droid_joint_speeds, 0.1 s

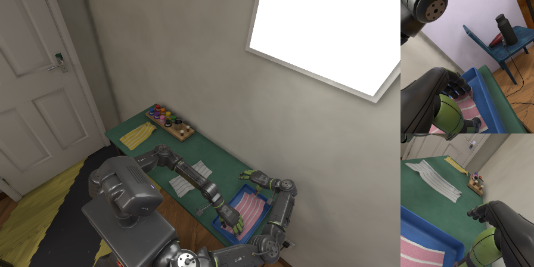R joints 69 32 -59 50 121 -81 -81, 580 -162 81, 0 35 -94, 0 94 35, 96, tips 15 -12 123, 21 104 125, 4 106 126, -13 106 122, -28 103 103. L joints 71 5 -92 93 71 -34 0, 353 -222 27, 1 -28 -96, -1 96 -28, 51, tips 15 -14 123, 21 -80 126, 4 -81 126, -12 -81 122, -27 -83 109. Torso joints 333. Base. Camera -62 -336 1076, 54 44 -72, 67 -74 5

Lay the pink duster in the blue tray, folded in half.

[0.00, 0.00, 0.00, 0.00, 0.00, 0.00, 0.00, 0.00, 0.000, 0.000, 0.000, 0.000, 0.000, 0.000, 0.000, 0.000, 0.000, 0.000, 0.000, 0.000, 0.000, 0.000, 0.000, 0.00, 0.07, 0.00, 0.07, 0.00, 0.00, 0.00, 0.38, -0.004, 0.017, 0.008, 0.000, 0.000, 0.000, 0.000, 0.000, 0.000, 0.000, 0.000, 0.000, 0.000, 0.000, 0.000, 0.000, 0.000, 0.000, 0.00]
